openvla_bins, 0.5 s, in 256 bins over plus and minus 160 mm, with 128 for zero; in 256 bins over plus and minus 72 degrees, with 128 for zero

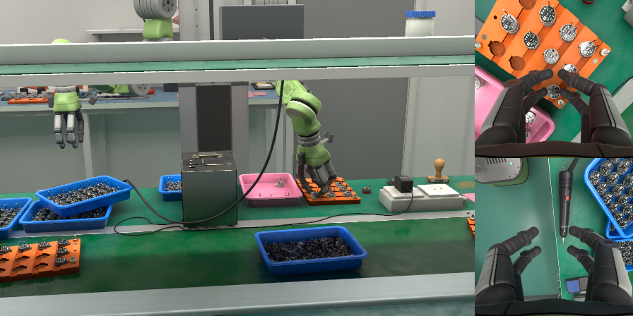R -494 -51 1547, 3 96 28, 1 28 -96, 47, tips 18 -31 146, 18 31 146, -18 31 146, -18 -31 146. L 232 85 1474, 23 86 45, 65 20 -73, 6, tips 18 13 145, 18 -9 144, -18 -18 147, -18 18 147. Base. Camera 525, -1 -96 -27

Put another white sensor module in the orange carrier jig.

128 128 128 128 128 128 95 128 128 128 128 128 128 128 128 128 128 128 128 128 128 128 128 128 128 54 128 133 129 128 120 129 128 120 130 128 135 130 128 128 128
